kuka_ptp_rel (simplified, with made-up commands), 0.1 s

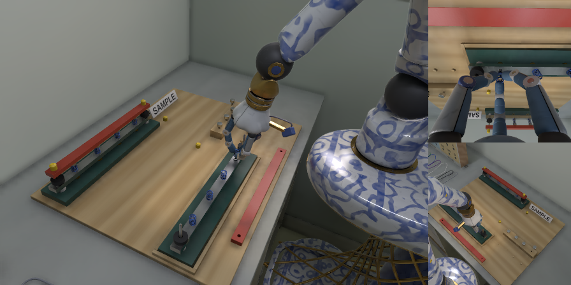R joints -57 17 -29 132 7 24 -37, 392 165 82, 19 0 -98, 49 87 9, 10, tips 0 -12 147, 11 7 147, -12 7 147. Torso joints 543. Base. Camera 217 749 564, 31 -73 -61, -90 -43 6

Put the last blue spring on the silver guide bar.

PTP_REL {A1 0.07, A2 0.06, A3 0.04, A4 -0.06, A5 0.06, A6 0.02, A7 -0.07}
GRIP(0.0)
